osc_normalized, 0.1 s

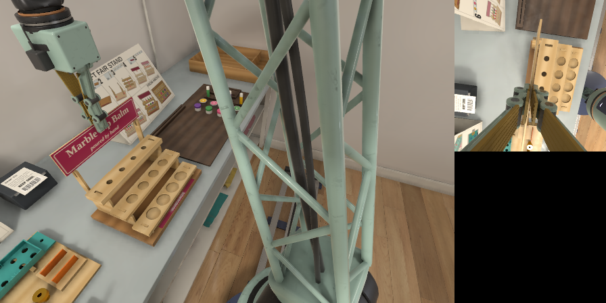R 646 134 1079, 0 0 -100, -87 -50 0, 3. Base. Head -38 44. Camera 45 160 1443, 57 -44 -70, -61 -79 0

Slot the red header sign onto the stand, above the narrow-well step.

[-0.003, 0.000, -0.005, 0.000, 0.000, 0.000, 1.00, 0.000, 0.000, 0.000, 0.000, 0.000]
